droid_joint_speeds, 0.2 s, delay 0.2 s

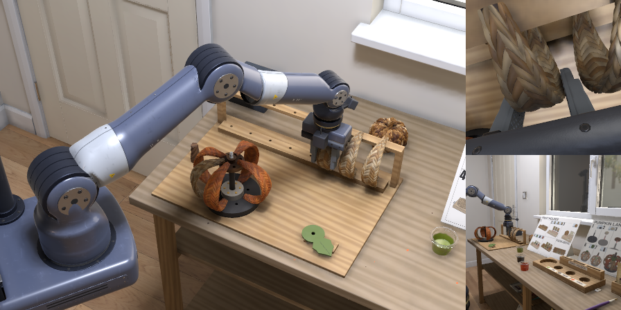R joints -6 74 39 0 66 -29, 697 68 820, 0 1 -100, 58 -82 0, 41. Torso joints 521. Base. Camera -55 -1100 2115, 29 67 -68, 91 -41 -2

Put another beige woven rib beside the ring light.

[0.00, 0.00, 0.00, 0.00, 0.00, 0.00, 0.73, 0.000, 0.000, 0.000, 0.00]
